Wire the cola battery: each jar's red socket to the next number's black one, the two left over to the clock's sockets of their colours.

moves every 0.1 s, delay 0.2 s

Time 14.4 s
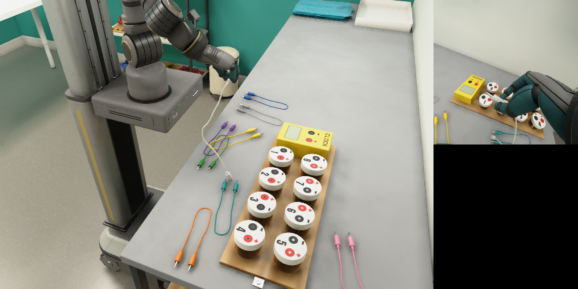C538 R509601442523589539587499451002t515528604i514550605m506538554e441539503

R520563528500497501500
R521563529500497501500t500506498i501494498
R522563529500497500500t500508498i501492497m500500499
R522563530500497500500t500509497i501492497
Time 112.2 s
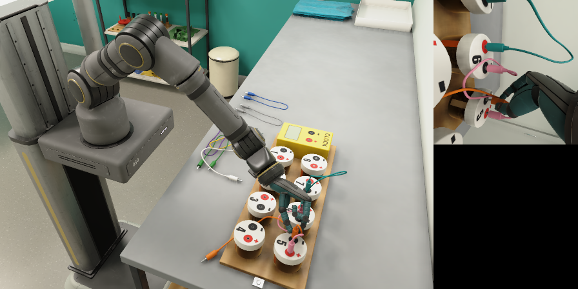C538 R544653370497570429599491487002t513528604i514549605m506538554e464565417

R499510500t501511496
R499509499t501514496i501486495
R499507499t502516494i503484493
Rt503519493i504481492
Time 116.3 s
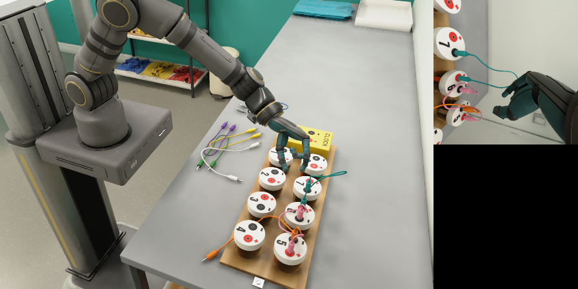C538 R542627391497570429599491487013t513521605i512558605m506536562e453550429

B498437499
B499438499
B499445499
B499455499
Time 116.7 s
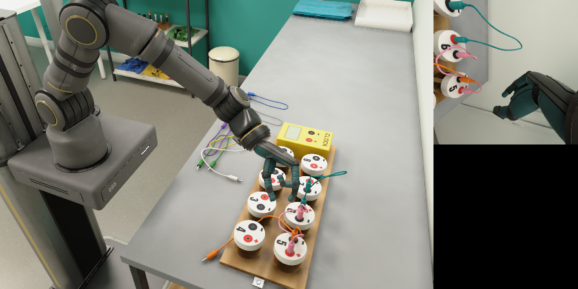C538 R532627368497570429599491487013t513521605i512558605m506536562e444550409

B499469499
B499485499
hold
hold
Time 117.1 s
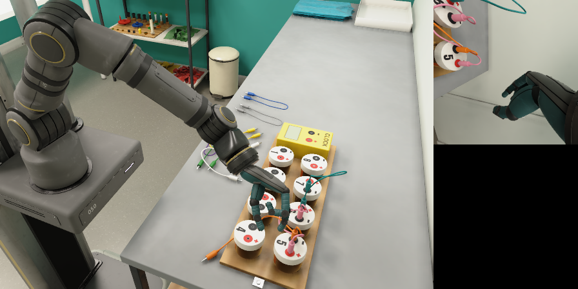C538 R525627352497570429599491487013t513521605i512558605m506536562e437550391

hold
hold
hold
hold
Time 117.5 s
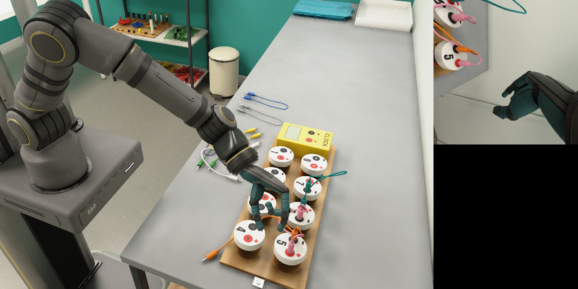C538 R525627353497570429599491487013t513521605i512558605m506536562e436550391

R499499500501497500500
R497499501503494500500
R494499502505488500500
R492498503508482500500
R489498505511475501500
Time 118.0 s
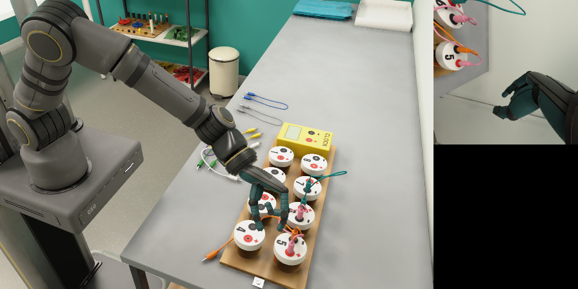C538 R525627353499571430599491490013t513521605i512558605m506536562e435549391

R487497506513470503500
R484498507514467505500
R483499507514466506500
R483499506514466508500
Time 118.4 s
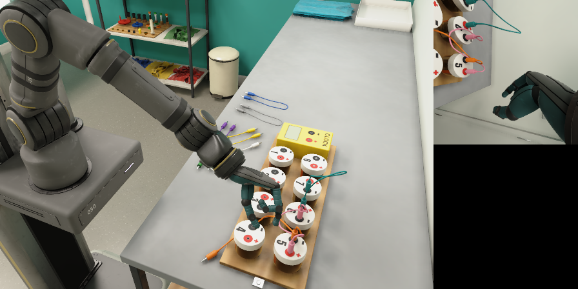C538 R523627355515578439599491514013t513521605i512558605m506536562e428546391

R484498505513466508500
R486496505512465509500
R486496506512465509500
R487496506511465510500
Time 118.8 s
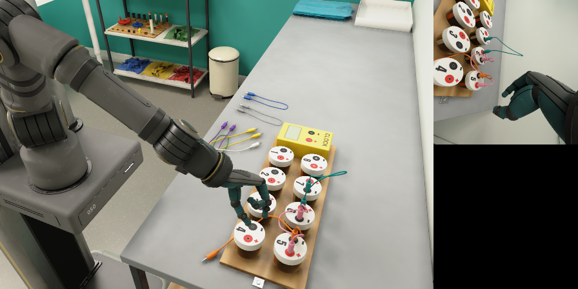C538 R518627358527587459588495547013t513521605i512558605m506536562e420545383

R487497506510465511500
R487498506509465513500
R488498507508465514500
R488499507506465514500
